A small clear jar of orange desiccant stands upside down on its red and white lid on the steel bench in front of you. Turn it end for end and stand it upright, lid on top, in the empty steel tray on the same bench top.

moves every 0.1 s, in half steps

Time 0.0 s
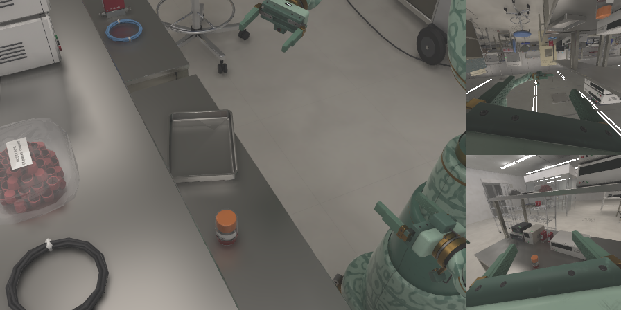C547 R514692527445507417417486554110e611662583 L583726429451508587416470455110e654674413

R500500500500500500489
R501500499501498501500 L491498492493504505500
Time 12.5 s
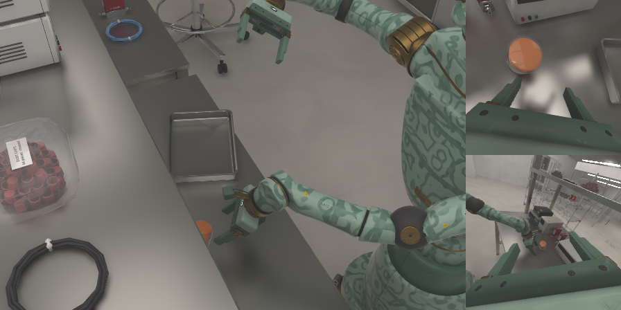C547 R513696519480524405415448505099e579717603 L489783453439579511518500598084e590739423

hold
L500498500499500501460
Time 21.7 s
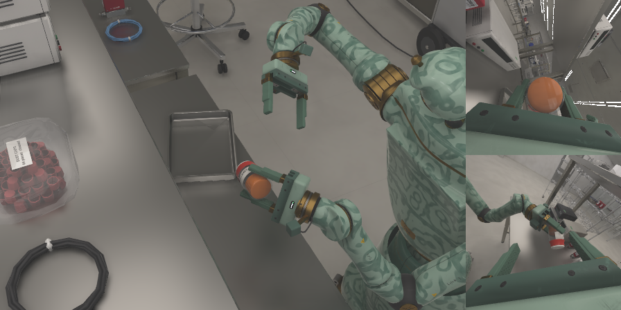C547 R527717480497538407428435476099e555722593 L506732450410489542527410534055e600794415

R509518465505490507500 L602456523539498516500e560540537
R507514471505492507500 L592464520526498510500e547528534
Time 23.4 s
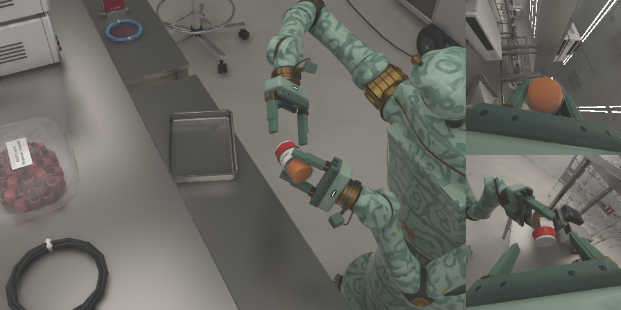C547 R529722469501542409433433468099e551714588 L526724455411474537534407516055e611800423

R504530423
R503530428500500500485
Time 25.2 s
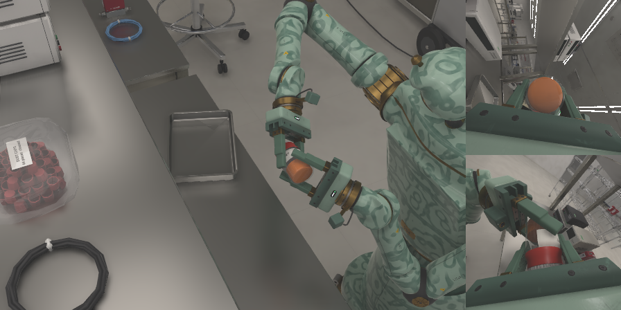C547 R529729454501542409433433468055e542702575 L526725455411474537534407516055e611800423

hold
hold
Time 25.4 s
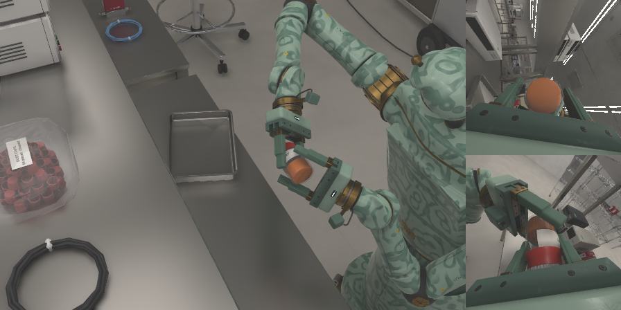C547 R529729454501542409433433468055e542702575 L526724454411474537534407516092e611800423

L501498501
R492496515 L506500487
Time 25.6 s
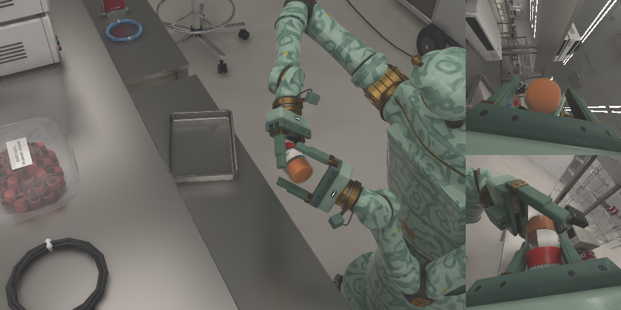C547 R529729454501542409433433468055e542702575 L526724454411474537534407516093e611800423

R480498541 L512500460
R462502570503498503500 L515504441491500495500
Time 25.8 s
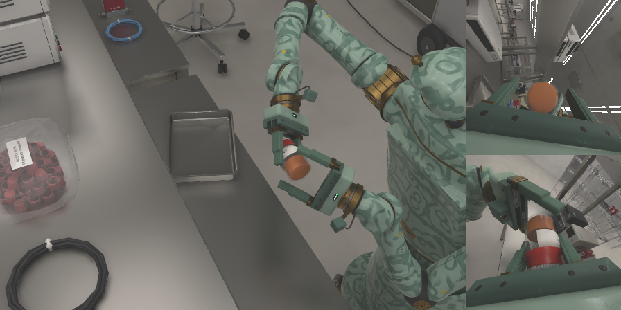C547 R527729457501542409433433468055e543705578 L527725451411474537534407516093e611801420

R449508591512498508500 L519510436477502487500
R441512597524496516500 L518514444462504480500
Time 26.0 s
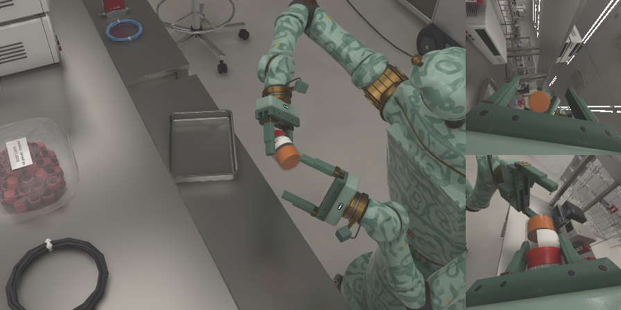C547 R522730467501545410435432466055e546712583 L529725444410480539530407522093e610800411

R445516590533492523500e518518522 L516516455454504473500
R446520583540492527500e509502508 L513516464450504472500
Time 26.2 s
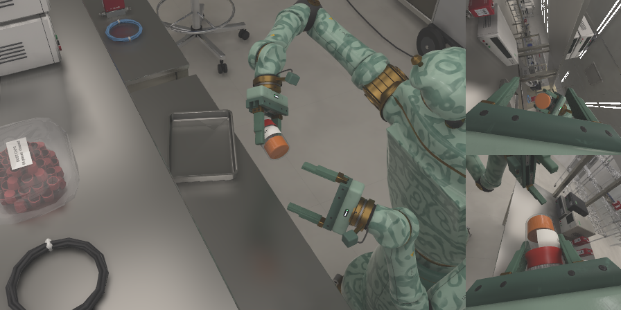C547 R516731476499554416442431457055e548714586 L530727439410495542522410536093e606795399

R446524580543492530500e506492502 L513518467449504471500
R444524579543492530500e503486497 L515518465449504471500
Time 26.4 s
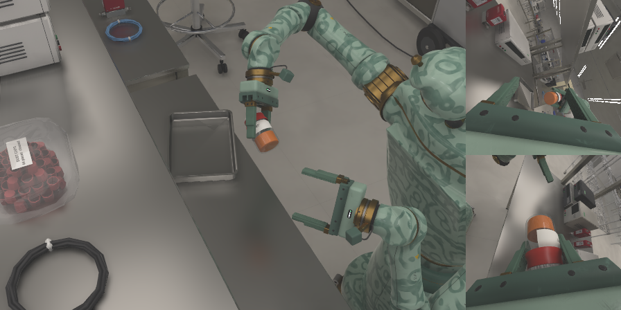C547 R511734484495565424450433445055e549714587 L531729435410512543514416552093e601787388

R444524576543492530500 L515520462449504471500
R444526576544492531500 L515520462449504471500
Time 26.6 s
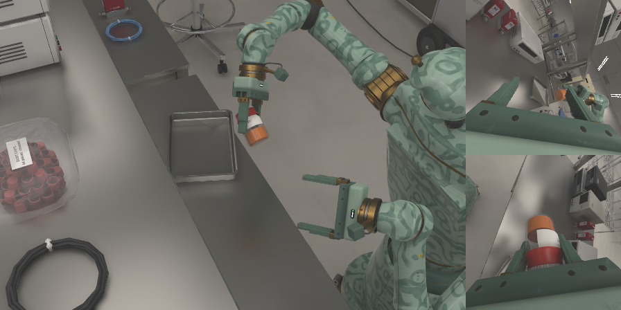C547 R505737492490575434459437434055e550712587 L533731431413528540507426566093e598778378

R444528576544492531500 L517518462449504471500
R444528576543492530500 L520518462450504469500
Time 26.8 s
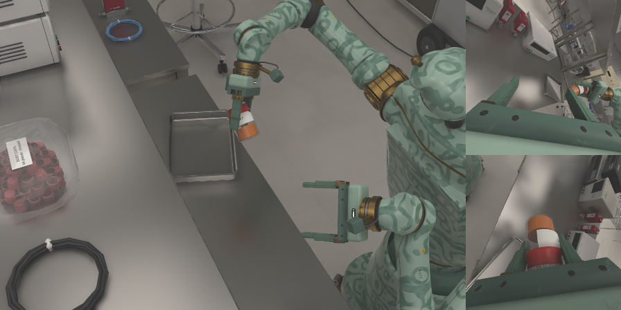C547 R499740500484583446468444424055e550711586 L535733427417544535501439579093e597767369

R444530573543492530500 L520520462450504469500
R443534570544492531500 L519518461450504469500e497398458
